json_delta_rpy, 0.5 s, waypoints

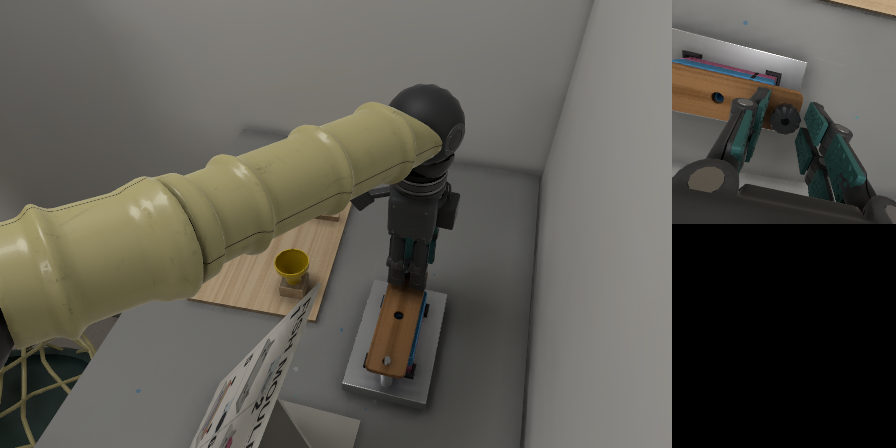R 897 -160 94, 1 1 -100, 40 92 1, 39. Camera 772 -684 711, 3 70 -71, 100 -7 -2

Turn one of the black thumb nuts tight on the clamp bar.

{"arm": {"position": {"x": -0.1, "y": 0.3, "z": -0.8}, "rotation": {"roll": 0.1, "pitch": 0.0, "yaw": -45.4}, "grip": 0.14}}
